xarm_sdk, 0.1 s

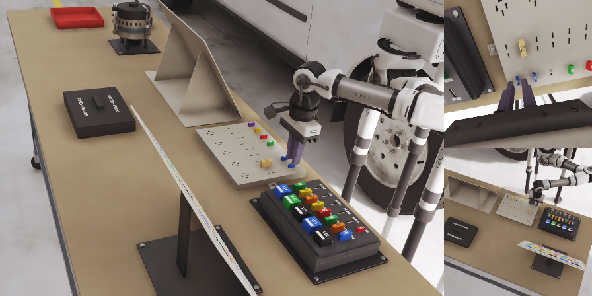R 561 49 34, 0 0 -100, 0 -100 0, 16. Base. Camera 1222 896 687, -40 -75 -52, -90 42 9
arm.set_servo_cartesian([560.6, 49.1, 34.0, -179.9, 0.3, -0.1])
arm.set_gripper_position(127)
base.move(0.0, 0.0, 0.0)

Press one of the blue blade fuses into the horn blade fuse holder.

arm.set_servo_cartesian([560.7, 49.3, 31.5, -179.9, 0.3, -0.1])
